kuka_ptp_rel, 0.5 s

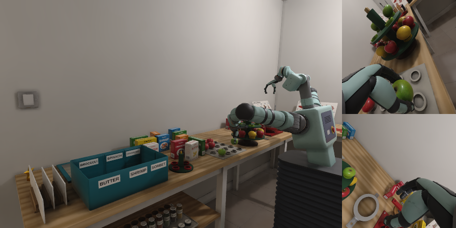R joints 127 93 -60 105 143 -124 87, 454 -298 413, 0 0 -100, 100 0 0, 51, tips 12 7 104, 18 71 105, 4 71 105. L joints 95 93 -87 128 110 -42 2, 452 209 81, 0 0 -100, -51 86 0, 46, tips 13 -7 105, 18 -65 105, 3 -66 105. Torso joints 155. Base. Camera -306 1463 479, 75 -64 -15, -65 -76 1

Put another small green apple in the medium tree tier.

R: PTP_REL {A1 -0.41, A2 0.05, A3 0.00, A4 0.21, A5 -0.34, A6 0.45, A7 -0.20}
R: GRIP(51.5)
L: PTP_REL {A1 16.12, A2 -13.05, A3 2.56, A4 -8.47, A5 9.06, A6 -12.83, A7 14.94}
L: GRIP(30.7)
SET_torso({t1 1.4})
